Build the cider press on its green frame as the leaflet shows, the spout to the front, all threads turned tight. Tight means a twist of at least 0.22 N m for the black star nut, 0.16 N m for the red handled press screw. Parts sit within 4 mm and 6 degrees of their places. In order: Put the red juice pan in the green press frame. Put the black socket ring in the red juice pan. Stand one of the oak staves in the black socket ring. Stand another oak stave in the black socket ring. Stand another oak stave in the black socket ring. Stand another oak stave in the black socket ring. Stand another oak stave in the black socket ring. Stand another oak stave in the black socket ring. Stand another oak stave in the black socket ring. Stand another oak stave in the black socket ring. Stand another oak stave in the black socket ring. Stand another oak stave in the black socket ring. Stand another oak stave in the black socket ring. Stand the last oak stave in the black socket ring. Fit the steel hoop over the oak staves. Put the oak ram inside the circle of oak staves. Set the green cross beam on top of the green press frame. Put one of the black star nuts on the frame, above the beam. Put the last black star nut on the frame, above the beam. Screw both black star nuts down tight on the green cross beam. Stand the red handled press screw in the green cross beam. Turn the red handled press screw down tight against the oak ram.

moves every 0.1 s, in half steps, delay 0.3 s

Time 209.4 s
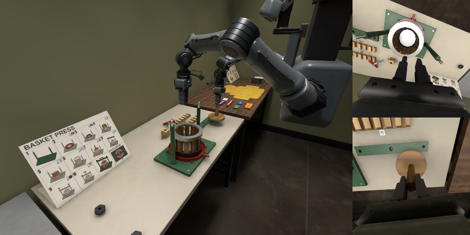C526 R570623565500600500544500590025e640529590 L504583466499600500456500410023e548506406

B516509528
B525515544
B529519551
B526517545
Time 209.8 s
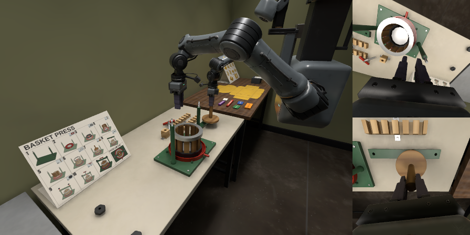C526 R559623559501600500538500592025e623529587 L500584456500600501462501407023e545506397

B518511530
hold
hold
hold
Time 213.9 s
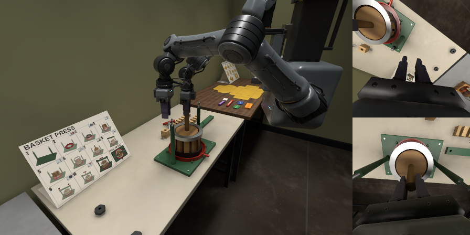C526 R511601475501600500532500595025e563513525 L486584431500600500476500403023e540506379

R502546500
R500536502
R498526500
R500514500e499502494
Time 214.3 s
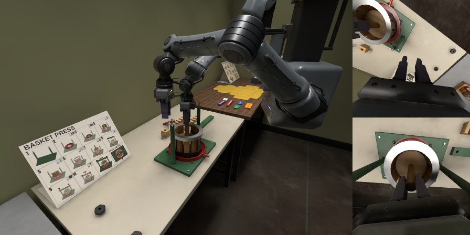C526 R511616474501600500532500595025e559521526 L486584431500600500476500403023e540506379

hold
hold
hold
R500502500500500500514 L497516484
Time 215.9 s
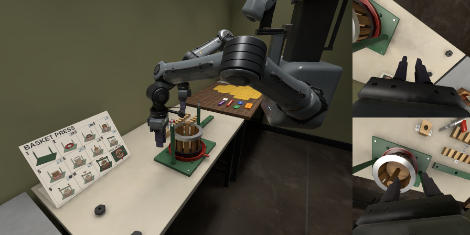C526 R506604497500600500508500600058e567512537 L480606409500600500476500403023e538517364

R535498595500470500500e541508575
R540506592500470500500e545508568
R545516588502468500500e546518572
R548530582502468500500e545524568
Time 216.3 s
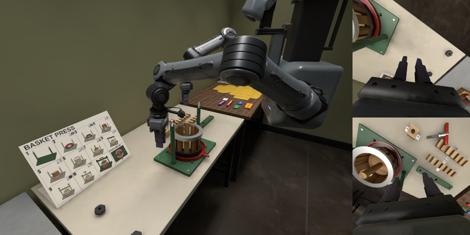C526 R511601519500600500484500599058e576510552 L480606409500600500476500403023e538517364

R551542575500466500500e546526562 L500500500
R552556562500466500500e542540563
R552566552500468500500e537550560
R552576540500468500500e530560553
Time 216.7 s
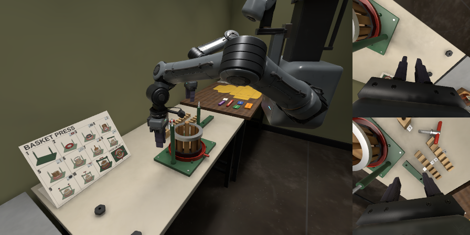C526 R520605539500600500461500592058e586514568 L480606409500600500476500403023e538517364

R552582532500470500500e528560547
R551584528500472500500e528564543
R549584526500472500500e529562539
R549584526500470500500e530566535
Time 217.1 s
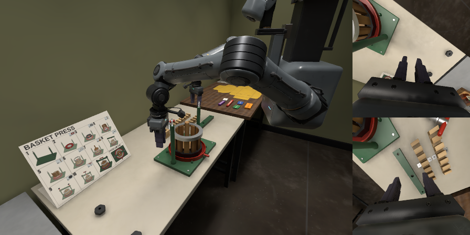C526 R532619551500600500439500579058e595524581 L480606409500600500476500403023e538517364

R544582525500472500500e531566530
R530576518500482500500e519560521
R516564507e504548509
R504538501502498502500e499528504
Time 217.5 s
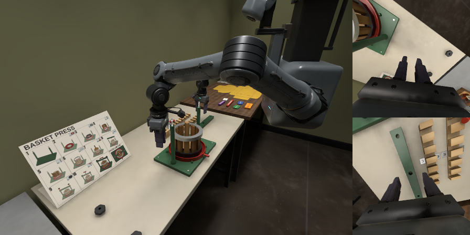C526 R543638557500600500423500563058e601538590 L480606409500600500476500403023e538517364

hold
R498500500500500500500
hold
hold
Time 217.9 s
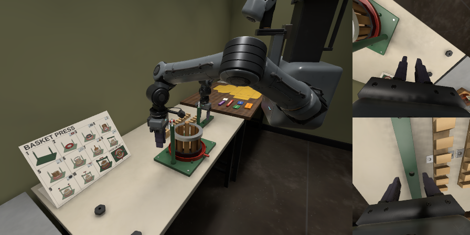C526 R547651559500600501417500556058e603549593 L480606409500600500476500403023e538517364

R500526500498500500500e500526502
R502554502e499538504
R505562503e494534501
R500554502
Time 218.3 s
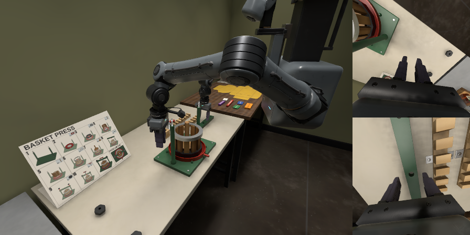C526 R547652559500600501417500556058e603549593 L480606409500600500476500403023e538517364

R500534500
hold
hold
R500500500500500500460
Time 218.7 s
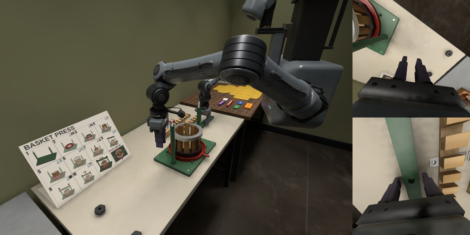C526 R547664560500600500417500556058e601556592 L480606409500600500476500403023e537517364

R500500500500500500460
R500500500500500500460
hold
R500500500500500500460
R500500500500500500460
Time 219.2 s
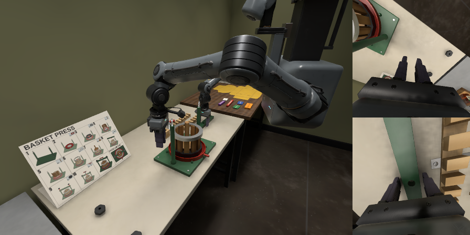C526 R547665559500600500417500556058e601557592 L480606409500600500476500403023e537517364

R500496500 L498502498500500500534
R498468498 L481512490501500506500e496520491
R493436495 L461524482503500514500e493534479
R475410489 L438536470505498522500e491548467
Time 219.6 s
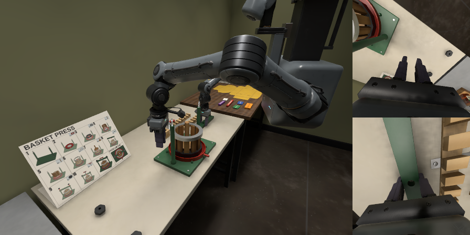C526 R547665559500600500417500556040e601557592 L480606409500600500476500403023e537517364

R462396484 L419544464506498527500e489564459
R455392479 L411550458504498530500e491570459
R456396477e473446481 L411552456505498532500e496568462
R457400479e472434473 L411552456507498531500e499560465
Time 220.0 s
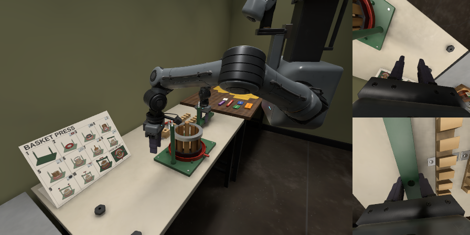C526 R546654558500600500417500556040e602553593 L472611405491600502477500403044e536523360

R457400479e474424467 L411552456507498531500e500552473
R457398479e478424464 L409550456507498533500e500546482
R458398476e479426459 L409550456507498533500e500554482
R460404468e478426454 L411548458507498531500e497562486
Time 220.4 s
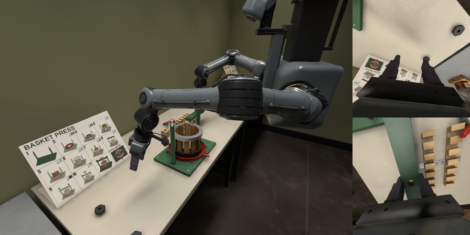C526 R537632553500600500417500556040e597541588 L453622395469595506479499402057e534538352

R460410457e478424443 L413548455507498531500
R462418445e473436440 L411548456507498533500
R465428430e470444437 L416550459507498531500
R470444416e469448433 L443554473507500521500
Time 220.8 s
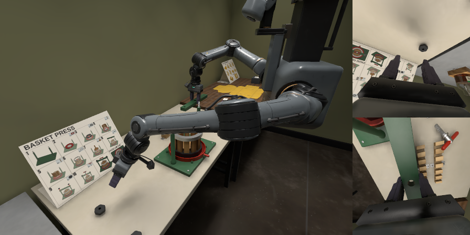C526 R528611547500600500418500557040e592525580 L433633386448585510480499402057e534549350

R474458407e465464434 L471556488503502512500
R479472400e462480439 L489536496501500506500
R482480397e462486439 L496514501
R484480397e462490437 L498500500500500502500
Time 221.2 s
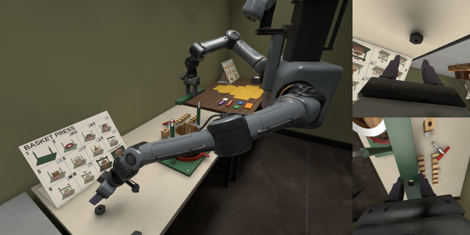C526 R520596532500600500418500557040e586512566 L417644377433573513482500402057e531562353

R482480396e470482427
R484482397e477476419
R484480397e477482419
R482480397e475494420
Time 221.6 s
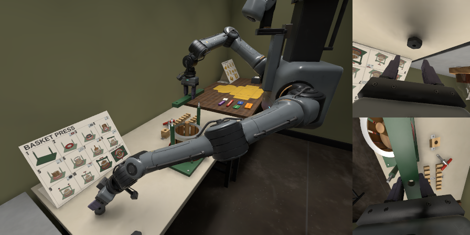C526 R517592513500600500418500557040e577508552 L416649377431571513482500402057e531566355

R483484401e477500421
R488500423e480506437
R491512447e483510459
R495510475e490508482
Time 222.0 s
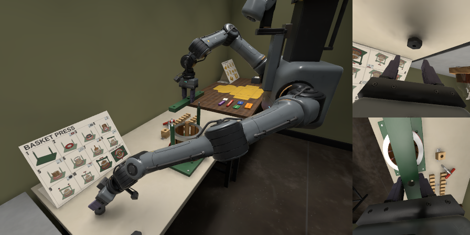C526 R513588487500600500418500557040e571505534 L416649377431571513481500402057e531566355

Re497502497
hold
hold
R498506500500500498500
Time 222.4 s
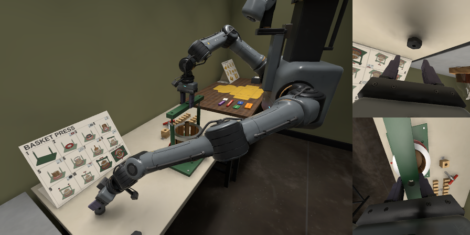C526 R511590474500600500417500556040e567507524 L416649376431571513481500402057e531566355

R496518501
R498522500
R498522500
R498522500
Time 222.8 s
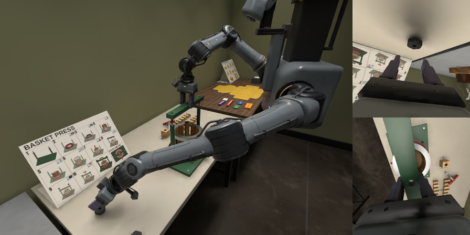C526 R511591474500600500417500556040e567508524 L416649377431571513481500402057e531566355

R500522500
R500524500
R498522502
R498510502
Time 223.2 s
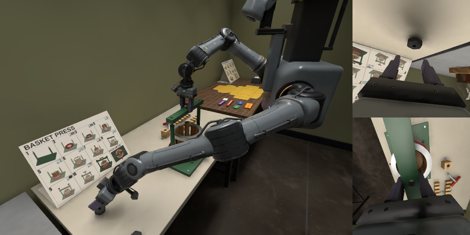C526 R510597474501600500417501557040e565511524 L416649377431571513481500402057e531566355

R498500500
hold
hold
L498526498500502502500
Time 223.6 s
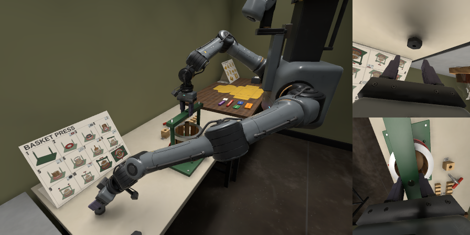C526 R510602474501600500417501556040e563514525 L416649377431571513481500402057e531566355

L498552498500504502500
L500562500
L498552502
L500532500
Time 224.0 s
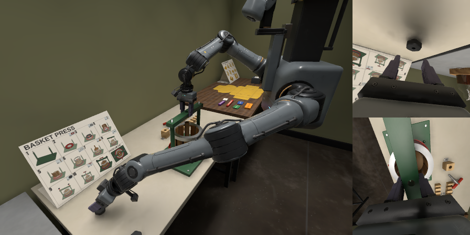C526 R510602474501600500417501556040e563514525 L415653376430571514481500402057e530567355

R500496500 L500510500
hold
R500500500500500500511 L498498498500500500460
L498500500500500500460
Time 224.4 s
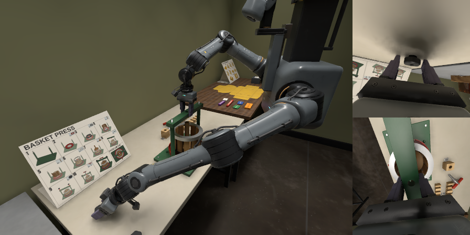C526 R510602474500600500417501556040e563514525 L416663376430570514480500402057e530575360

L500500500500500500460
hold
hold
L500500502500500500460
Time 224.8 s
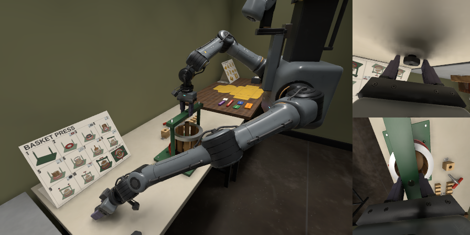C526 R510602474500600500417500556040e563514525 L415662376430570514480500402057e530576360

R500496502 L500494502500500500490
R499474504 L503470503500502500490
R497448515 L508440509500504498490e506450470
R495442542 L525426523500512498500e511432457
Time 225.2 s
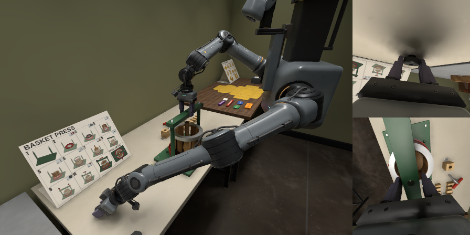C526 R510602474500600500417501556051e563514525 L416662376430570514480500402041e530576360

R493450571 L544424542499518496500e522434448
R493466590 L554426552499522494500e526444449
R492484596 L557426555499524496500e530446457
R489506594e518494547 L557428555499524496500e527454464
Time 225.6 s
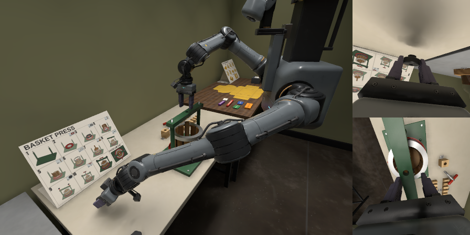C526 R510592481500600499417500556051e567509527 L419649380432571518474500404041e531566353

R491524590 L557432557499522496500e524462470
R492548579 L560434561500522498500e527462472
R493568565 L564440562500524498500
R496566548 L566442562499524496500
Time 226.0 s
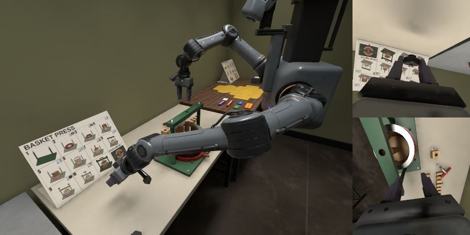C526 R508590501500600499417501556051e572506538 L432633392438573528458500409041e538555343

R497554533 L564442562500524498500
R498530519 L565444566500524498500
L567446565502524498500
L569446565502524500500e514478491
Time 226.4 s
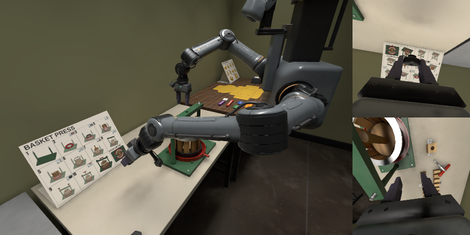C526 R506604514501600499417501556051e571512547 L446620405445574538443500418041e543548338

L567446563502522500500e511474496
L567446565502522500500
L569446565502524500500
L569446563502524502500
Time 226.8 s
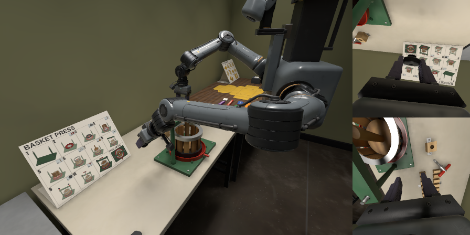C526 R506606516501600499417501556051e571514549 L461608419452574548430500429041e547544335

L567444563502524502500
L567446565502522502500
L564450562503522503500e500472510
L554472550502518502500e499480506
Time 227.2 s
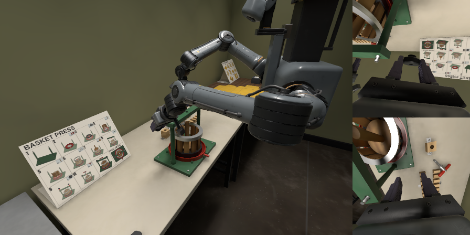C526 R506606516501600500417501556051e571514549 L476596433461573556418500442041e549539334

L538492535502512502500
L518502519502506500500
L505502505
hold
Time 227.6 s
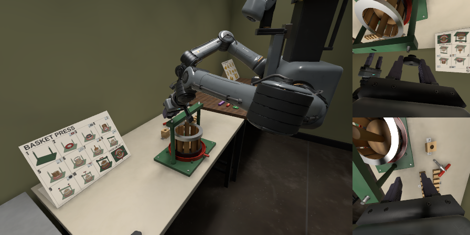C526 R506606516500600500417501556051e571514549 L489588445468571563411500455041e548535336

hold
L500506498498500498500
L499514496493500497500
L499516496493500497500
L500516498
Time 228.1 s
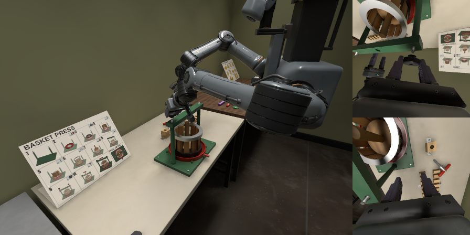C526 R506606516500600500417501556051e571514549 L490588447469571564410500456041e548535337

L500516500
L500518500
L500510500
hold
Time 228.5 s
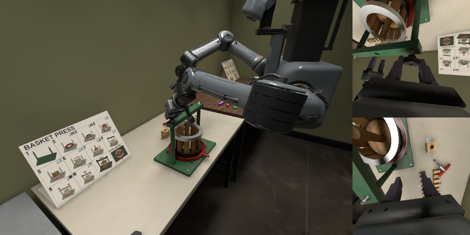C526 R506606516500600500417501556051e571514549 L490591446470573561410500456041e547535338

L500504498
hold
R501502504 L500504498500500500514
R505512523
